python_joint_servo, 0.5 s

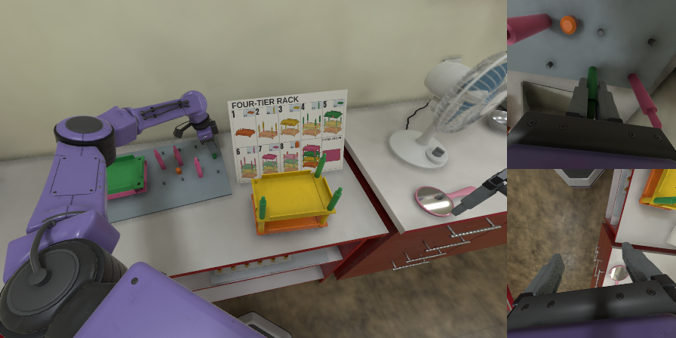R joints 154 56 50 117 89 112 -133, 400 -234 372, 0 0 -100, 56 83 0, 94. L joints 88 56 70 62 -51 -75 -27, 594 451 66, 11 -13 -98, 75 66 -1, 17. Torso joints 831. Base. Head 27 51. Camera 118 34 691, 56 28 -78, 45 -89 0
right.servo_j([2.690, 0.974, 0.881, 2.042, 1.558, 1.959, -2.317])
right.gripper.move(0.094)
left.servo_j([1.534, 0.981, 1.218, 1.077, -0.894, -1.307, -0.467])
left.gripper.move(0.017)
torso.move(0.831)
base.move(0.000, 0.000, 0.000)
head.move(0.465, 0.891)

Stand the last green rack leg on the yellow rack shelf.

right.servo_j([2.691, 0.975, 0.881, 2.043, 1.558, 1.960, -2.317])
left.servo_j([1.642, 1.048, 1.256, 1.200, -0.901, -1.450, -0.334])
left.gripper.move(0.000)
